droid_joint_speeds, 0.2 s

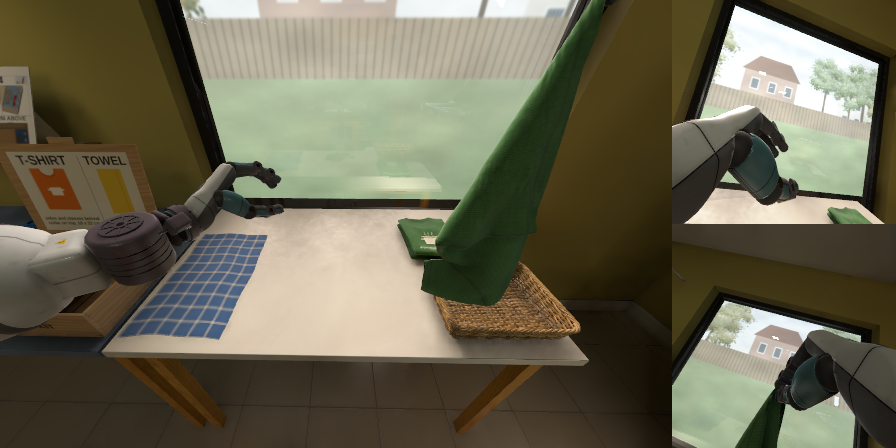R joints 81 92 -9 134 60 -39 64, 582 -311 663, 79 37 -50, 54 0 84, 0, tips 21 48 154, 30 64 155, 7 62 154. L joints 106 74 -83 135 -10 -33 137, 681 140 349, 51 -74 -43, -79 -21 -58, 50, tips 22 -23 153, 30 -93 154, 6 -93 154. Torso joints 412. Base. Head 0 35. Camera 233 0 580, 82 0 -57, 0 -100 0

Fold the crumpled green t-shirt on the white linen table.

[-0.01, -0.01, 0.01, 0.00, -0.01, -0.01, 0.00, 1.00, 0.000, 0.000, 0.000, 0.000, 0.000, 0.000, 0.000, 0.000, 0.000, 0.00, -0.01, 0.00, -0.01, 0.00, 0.00, 0.00, 0.58, 0.000, 0.000, 0.000, 0.000, 0.000, 0.000, 0.000, 0.000, 0.000, 0.001, 0.000, 0.000, 0.00, 0.00, 0.00]
